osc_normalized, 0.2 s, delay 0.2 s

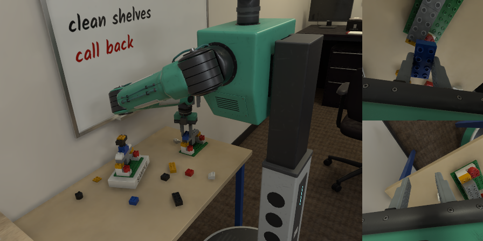R 551 -368 177, 0 1 -100, -95 32 1, 44. L 426 -108 123, 0 1 -100, -93 -37 0, 31. Base. Camera -375 888 817, 58 -69 -43, -79 -62 -6

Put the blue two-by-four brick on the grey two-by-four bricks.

[0.000, -0.002, 0.000, 0.000, 0.000, 0.000, 0.21, 0.062, -0.146, -0.036, 0.003, -0.002, -0.170, 1.00, 0.000, 0.000, 0.000]
